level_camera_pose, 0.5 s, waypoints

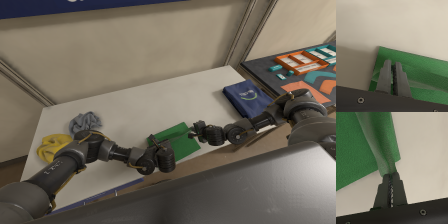R 156 668 348, -27 78 57, -34 -63 70, 4. L -71 655 262, -31 70 64, 90 0 43, 6. Base. Head -14 54. Camera 1604, 0 81 58, 100 0 0
R539667337473578557466437570004 L482664315469570564590500543006 B500500500 E500500

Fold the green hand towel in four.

R543681328474579556466438571000 L488680304470571563590500543007
